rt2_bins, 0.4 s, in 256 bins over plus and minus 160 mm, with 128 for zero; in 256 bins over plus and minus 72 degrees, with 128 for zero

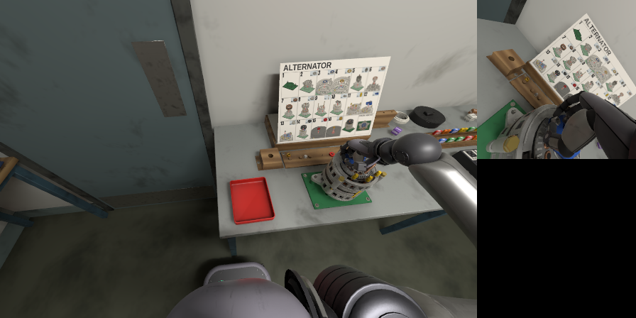R 398 -374 164, -1 0 -100, 100 -3 -1, 4, tips 14 27 90, 16 50 92, 6 37 57, -8 34 50. Base. Head -6 54. Camera 122 -9 613, 58 -6 -81, -10 -100 0

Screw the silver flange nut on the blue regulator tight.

0 129 128 128 128 128 201 226 128 127 128 128 130 128 128 128 128 128 128 128 128 128 128 128 128
